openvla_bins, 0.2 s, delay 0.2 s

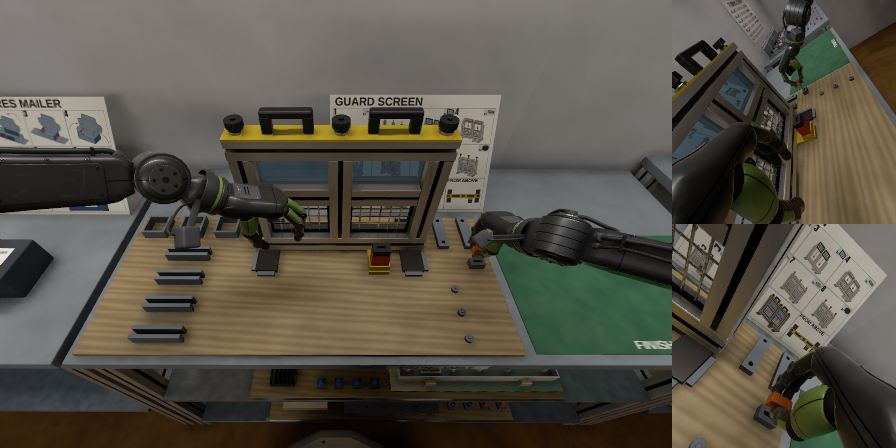R 315 54 675, -1 59 81, -1 -81 59, 9, tips 15 35 124, 24 59 125, 7 60 125, -10 41 57, -21 41 52. L -102 26 566, 17 60 78, -93 37 -8, 45, tips 15 -17 125, 24 -77 125, 6 -77 125, -10 -41 66, -22 -39 60. Base. Head 0 49. Camera 626, 0 -66 -75

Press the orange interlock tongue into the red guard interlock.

93 128 116 128 128 128 0 128 128 128 128 128 128 128 128 128 128 129 128 128 128 128 128 128 128 128 128 128 120 128 128 128 128 128 128 128 128 128 128 128 128 128 128 128 128 128 128 128 128
